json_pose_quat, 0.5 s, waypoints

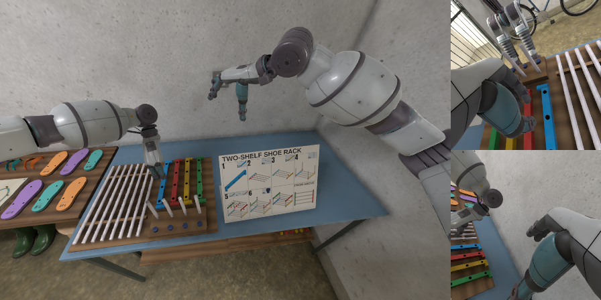R 681 -77 423, 20 20 -96, 67 69 28, 119, tips 21 -14 152, 30 130 154, 6 130 155. L 648 237 133, 3 2 -100, 94 34 3, 27, tips 21 -34 153, 29 -81 154, 5 -82 154. Base. Head -7 43. Camera 175 -9 688, 72 -9 -69, -12 -99 0
{"right": {"position": [0.681, -0.077, 0.423], "rotation": [0.056, 0.373, 0.917, 0.130], "gripper": 0.119, "thumb": [0.021, -0.014, 0.152], "index": [0.030, 0.130, 0.154], "middle": [0.006, 0.130, 0.155]}, "left": {"position": [0.648, 0.237, 0.133], "rotation": [0.005, 0.576, 0.817, 0.015], "gripper": 0.027, "thumb": [0.021, -0.034, 0.153], "index": [0.029, -0.081, 0.154], "middle": [0.005, -0.082, 0.154]}, "base": [0.000, 0.000, 0.000], "head": [-0.121, 0.759]}

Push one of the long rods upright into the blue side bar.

{"right": {"position": [0.667, 0.049, 0.426], "rotation": [0.056, 0.369, 0.919, 0.130]}, "left": {"position": [0.632, 0.262, 0.128], "rotation": [0.003, 0.410, 0.912, 0.014], "gripper": 0.018, "thumb": [0.021, -0.039, 0.153], "index": [0.029, -0.077, 0.154], "middle": [0.005, -0.075, 0.154]}}
